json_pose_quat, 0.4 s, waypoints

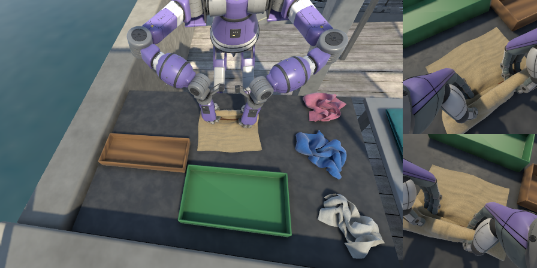R 441 -84 841, -56 29 -77, 79 -8 -60, 16, tips 15 32 123, 21 63 125, 4 63 125, -12 62 122. L 455 27 840, -60 -18 -78, -79 7 60, 23, tips 15 -29 123, 21 -66 124, 4 -68 124, -12 -76 122. Base. Camera 1049 -38 1647, -52 -12 -85, -7 99 -11
{"right": {"position": [0.441, -0.084, 0.841], "rotation": [0.311, -0.722, -0.604, 0.129], "gripper": 0.016, "thumb": [0.015, 0.032, 0.123], "index": [0.021, 0.063, 0.125], "middle": [0.004, 0.063, 0.125], "ring": [-0.012, 0.062, 0.122]}, "left": {"position": [0.455, 0.027, 0.840], "rotation": [0.295, 0.662, -0.670, -0.158], "gripper": 0.023, "thumb": [0.015, -0.029, 0.123], "index": [0.021, -0.066, 0.124], "middle": [0.004, -0.068, 0.124], "ring": [-0.012, -0.076, 0.122]}, "base": [0.000, 0.000, 0.000]}

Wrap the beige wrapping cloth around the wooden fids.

{"right": {"position": [0.440, -0.085, 0.841], "rotation": [0.292, -0.727, -0.610, 0.115], "gripper": 0.012, "thumb": [0.015, 0.034, 0.123], "index": [0.020, 0.062, 0.125], "middle": [0.004, 0.063, 0.124]}, "left": {"position": [0.454, 0.028, 0.841], "rotation": [0.291, 0.663, -0.672, -0.155], "gripper": 0.024, "thumb": [0.015, -0.028, 0.124], "index": [0.021, -0.067, 0.125], "middle": [0.004, -0.068, 0.125], "ring": [-0.012, -0.075, 0.122]}}
